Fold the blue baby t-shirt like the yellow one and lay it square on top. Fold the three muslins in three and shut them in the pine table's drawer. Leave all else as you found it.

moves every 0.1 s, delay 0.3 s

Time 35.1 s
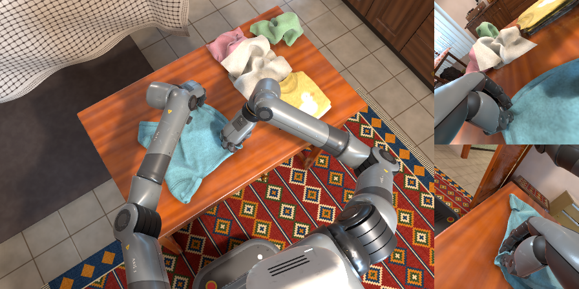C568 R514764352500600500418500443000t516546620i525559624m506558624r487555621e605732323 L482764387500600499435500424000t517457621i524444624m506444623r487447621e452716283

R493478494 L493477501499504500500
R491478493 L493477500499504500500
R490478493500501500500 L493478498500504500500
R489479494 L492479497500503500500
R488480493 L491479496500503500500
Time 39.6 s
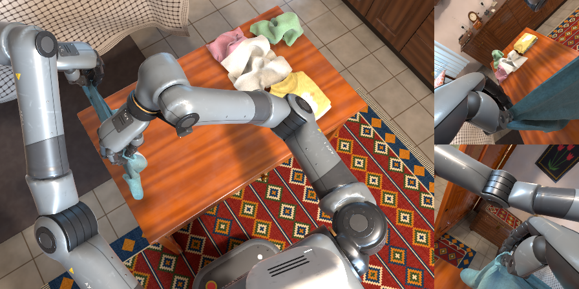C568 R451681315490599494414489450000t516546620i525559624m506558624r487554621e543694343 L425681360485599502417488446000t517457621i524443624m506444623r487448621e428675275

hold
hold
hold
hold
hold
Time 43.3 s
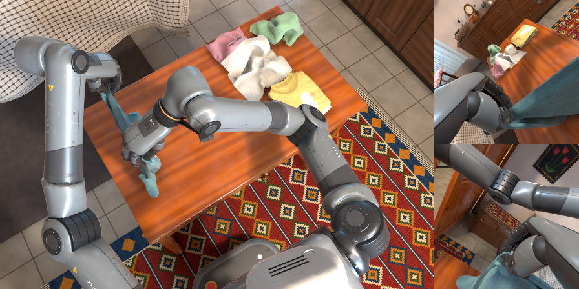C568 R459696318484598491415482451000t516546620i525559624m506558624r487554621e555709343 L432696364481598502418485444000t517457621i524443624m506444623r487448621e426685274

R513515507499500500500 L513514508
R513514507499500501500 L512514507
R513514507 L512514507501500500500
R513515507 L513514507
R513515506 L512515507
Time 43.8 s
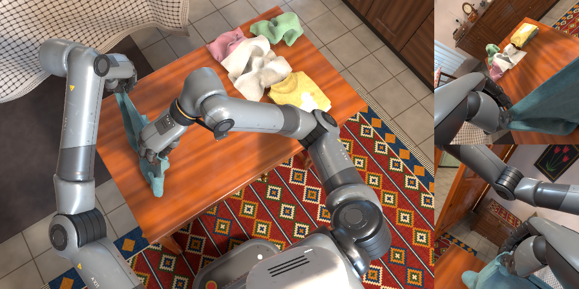C568 R466703322484598490415481451000t516546620i525559624m506558624r487554621e563714342 L439703368481598502418485444000t517457621i524443624m506444623r487448621e428688276

R513515507 L512515507
R512515507 L513515507501500501500
R512514506e512511495 L512515507
R513514506e512511495 L512515507
R513515507500500500500e514508495 L512514506
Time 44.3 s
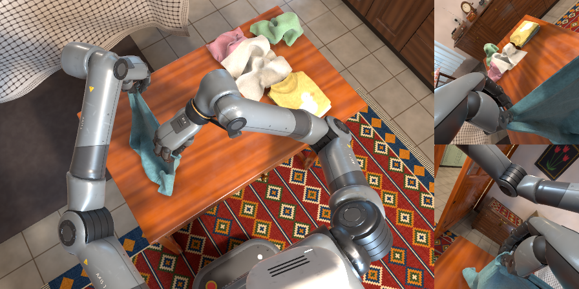C568 R473711326483598490415480451000t516546620i525559624m506558624r487554621e572720340 L446711372481598503418486444000t517457621i524443624m506444623r487448621e430692277

R512515507 L512514507
R512515506 L513515507501500500500
R513515506 L512515507
R513515506499500500500 L512515507501499501500
R512515507 L512515507
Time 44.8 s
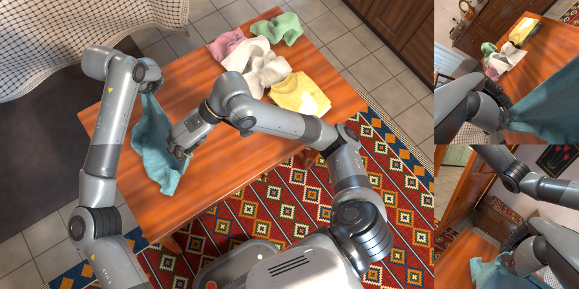C568 R480718329483598490415480451000t516546620i525559624m506558624r487554621e580725337 L453718376480598503418486444000t517457621i524443624m506444623r487448621e434696279

R512514507 L512515507
R512514507 L512515507
R513514506 L512514507501500500500
R513515506 L513514506
R513514507 L513514507
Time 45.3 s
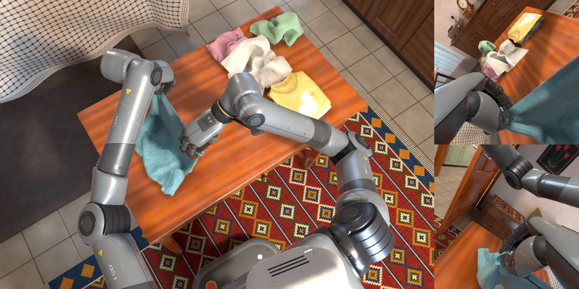C568 R487726333482598489415479451000t516546620i525559624m506558624r487554621e588729333 L460726379480598504419485443000t517457621i524443624m506444623r487448621e438699281

R513514507 L512514507501500501500
R513515507 L512514507
R512515507 L512515507501500500500
R512514506 L513514507
R513514506501499499500 L512514507501499500500
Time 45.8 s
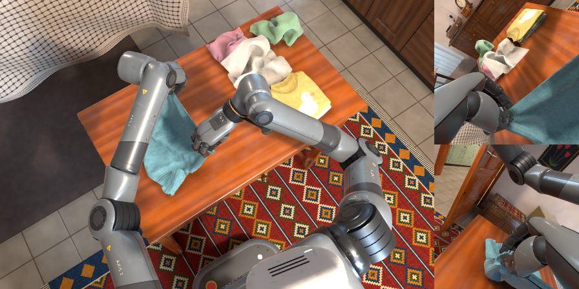C568 R494733337482598489415479452000t516546620i525559624m506558624r487554621e595731329 L467733383479598505419486443000t517457621i524443624m506444623r487448621e442701284

R513514507 L512514507
R513514507 L512515507501500499500
R513515507 L512514507502500499500
R512515507500500499500 L513514507502499500500
R512514506 L512514507
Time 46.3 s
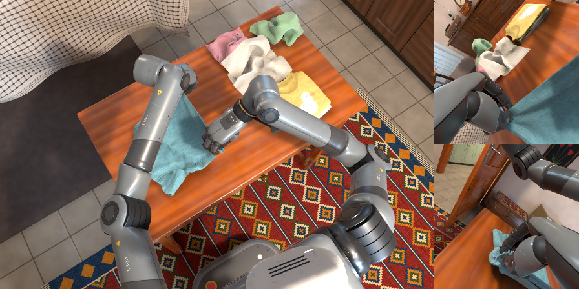C568 R501741341483598490415480451000t516546620i525559624m506558624r487554621e601732325 L474741387479598506420487442000t517457621i524443624m506444623r487448621e448703286

R513514506501500499500 L512515507501500499500
R513514507501500499500 L512515507502500499500
R513514507 L513514507
R513514507501500499500 L512514507502499500500
R513514506501500498500 L512514507502499500500
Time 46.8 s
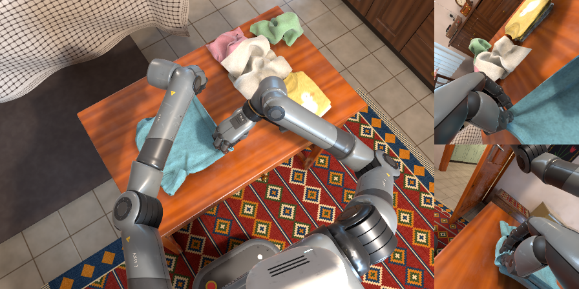C568 R508748345484598491415482451000t516546620i525559624m506558624r487554621e606733321 L481748391481598508420489441000t517457621i524443624m506444623r487448621e454705288

R512514506 L512514507502499499500
R512514507 L512514507
R512514507501500499500 L512514506502500499500e511495505
R512513506501500498500 L512513506e511493505
R510512505 L509511506501499500500e513492505
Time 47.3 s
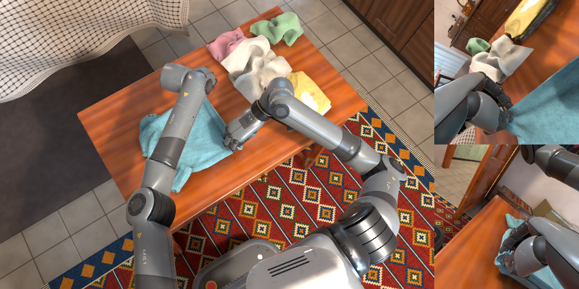C568 R515756349486599492415484451000t516546620i525559624m506558624r487554621e610733318 L487756395482598511421492440000t517457621i524443624m506444623r487448621e461706290

R508509504 L508509505501499500500e512493504
R506507503 L505507504e509494502
R504505502501500499500 L503505502501500500500e506496502
Le502498501
hold
